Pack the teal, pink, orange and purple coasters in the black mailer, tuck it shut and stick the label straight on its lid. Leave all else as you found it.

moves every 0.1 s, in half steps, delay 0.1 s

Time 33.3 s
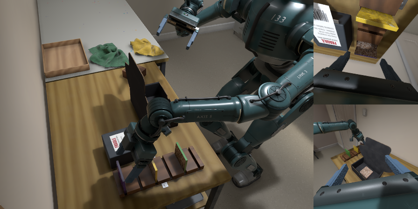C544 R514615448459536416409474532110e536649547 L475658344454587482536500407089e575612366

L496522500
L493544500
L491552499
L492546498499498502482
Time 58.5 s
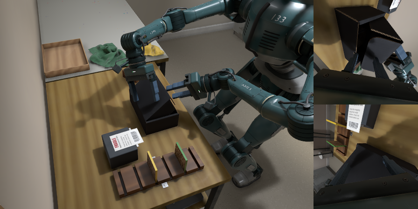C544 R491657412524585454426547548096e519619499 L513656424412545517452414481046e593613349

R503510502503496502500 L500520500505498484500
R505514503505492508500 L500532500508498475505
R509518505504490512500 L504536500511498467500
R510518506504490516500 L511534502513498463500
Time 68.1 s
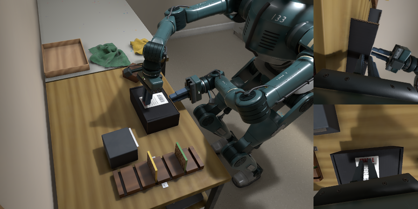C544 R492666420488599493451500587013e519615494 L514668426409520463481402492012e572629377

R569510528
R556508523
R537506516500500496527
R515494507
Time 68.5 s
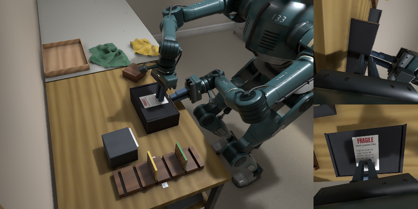C544 R504666425488599493451500587013e518617502 L515668426409520463481402492013e572629378

R492484498
R458478484
R434486474
R425494469
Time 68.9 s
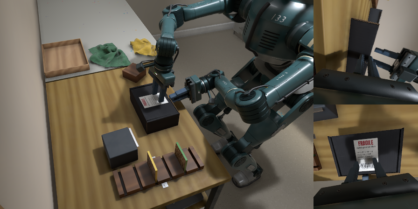C544 R499663423490599494451501587040e518616501 L514668426409520463481402492013e572629378

R431504472
R450512479
R470520489
R487518494
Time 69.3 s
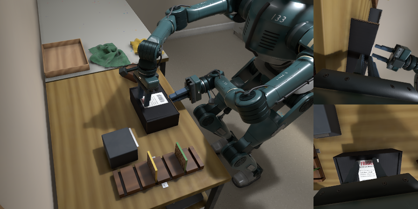C544 R487664418490599494451501587040e520613491 L514668426409520463481402492012e572629378

R500512500
R511510505
R527510509
R550510518
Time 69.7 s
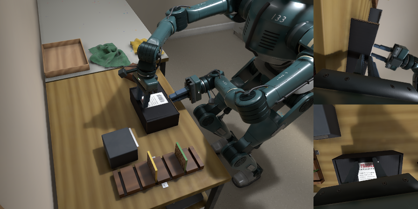C544 R487665418489599493450500587040e520613491 L514668426409520463481402492012e572629378

R566512526
R571512529
R571510529
R558510524502500497500
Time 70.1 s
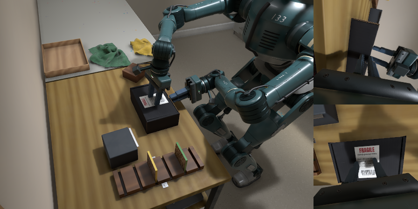C544 R499666423488599493450500587040e518616499 L515668426409520463481402492012e572629378

R542510516e500518516
R524508510
hold
R505508503
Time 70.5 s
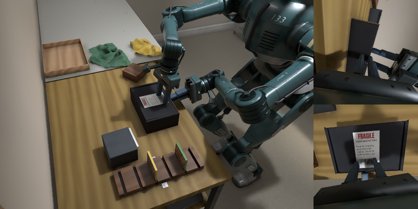C544 R506666425488599493450500587040e517618503 L514668426409520463481402492012e572629377

hold
R505504503 L498500499
R504486505 L510496503
R498464511498498499530 L521486508
R485452533495494504500 L519464507501502498500
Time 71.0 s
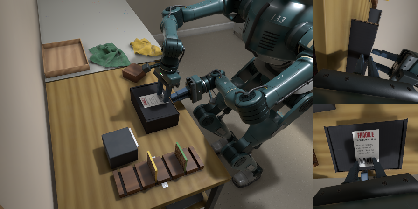C544 R506664426489599494450500587040e517618504 L516667427409520463481402492012e572629377

R475458557495488509500 L512448496500500496500
R470464568492486509500 L517450473505500484500e511458460
R469466570491484511500 L527458451511500474500
R469466570493484512500 L534464441514500469500
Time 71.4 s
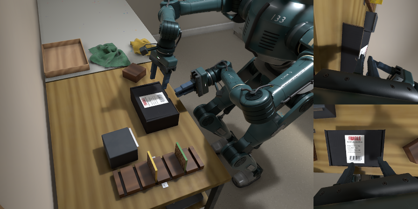C544 R502656436485598488444501583068e515614516 L519658425411526464475404491012e573624373

R468468567494486510500 L535468439513500468538
R477476554495488509500 L528474449509500473500
R485484536497492505500 L521482466507500481500
R492494516 L510492483
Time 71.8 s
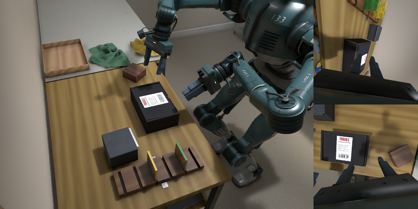C544 R495649451478596480434500575070e516612534 L527651412420551468453414482028e584615357

L501498494501498498500
R498500499500500500500
R500500500
hold
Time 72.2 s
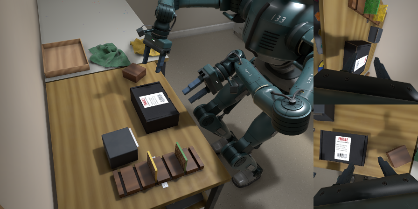C544 R494648452478595480434501575070e516612536 L528650410421553468451415481050e586614355

hold
hold
hold
hold
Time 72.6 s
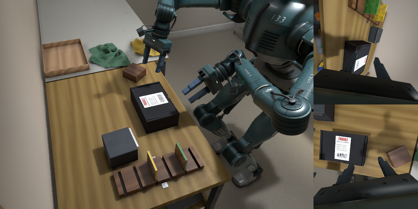C544 R494648452478595480434500575070e516612536 L528650410421553468451415481050e586614355

hold
hold
hold
hold
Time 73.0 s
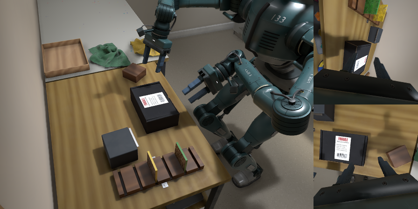C544 R494648452478595480434500575070e516612536 L528650410421553468451415481050e586614355

done
